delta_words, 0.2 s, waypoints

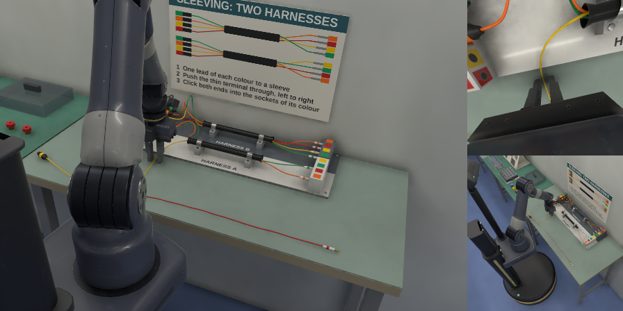R -178 679 994, 0 100 0, 96 0 -27, 18. Base. Camera 691, 3 55 83, 100 -6 0

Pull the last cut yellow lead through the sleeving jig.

R right 1 down 2 tipaway 0 close 18 B500500500
